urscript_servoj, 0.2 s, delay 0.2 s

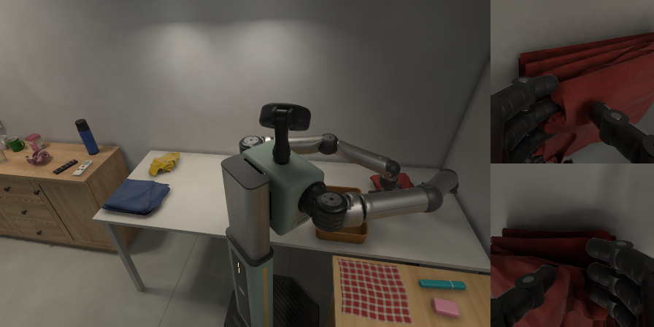R joints 90 29 -112 48 -37 29 -109, 799 -223 73, 38 45 -81, -47 -66 -58, 26, tips 0 -23 145, 23 21 146, 0 21 147, -23 20 147. L joints 91 -23 -109 47 -75 -25 33, 671 -124 80, 58 18 -79, 45 74 50, 26, tips 0 23 145, 23 -21 147, 0 -21 147, -23 -20 146. Torso joints 672. Base. Camera -490 -683 1108, 40 71 -58, 84 -54 -7
servoj([1.5744, 0.4998, -1.9614, 0.8313, -0.6501, 0.5003, -1.8965]) # right
rq_move(202) # right
set_thumb([0.000, -0.023, 0.145]) # right
set_index([0.023, 0.021, 0.146]) # right
set_middle([0.000, 0.021, 0.147]) # right
set_ring([-0.023, 0.020, 0.147]) # right
servoj([1.5811, -0.3941, -1.8970, 0.8150, -1.3025, -0.4281, 0.5768]) # left
rq_move(203) # left
set_thumb([0.000, 0.023, 0.145]) # left
set_index([0.023, -0.021, 0.147]) # left
set_middle([0.000, -0.021, 0.147]) # left
set_ring([-0.023, -0.020, 0.146]) # left
set_torso([0.672])
set_base([0.000, 0.000, 0.0000])

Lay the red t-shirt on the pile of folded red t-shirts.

servoj([1.6316, 0.4678, -2.0374, 0.8521, -0.7524, 0.4504, -1.8935]) # right
rq_move(203) # right
set_thumb([0.000, -0.022, 0.145]) # right
set_index([0.023, 0.020, 0.147]) # right
set_ring([-0.023, 0.028, 0.148]) # right
servoj([1.5792, -0.3641, -1.8529, 0.8666, -1.2824, -0.4033, 0.5789]) # left
rq_move(202) # left
set_thumb([0.000, 0.022, 0.145]) # left
set_middle([0.000, -0.021, 0.146]) # left
set_base([0.000, 0.000, -0.0002])
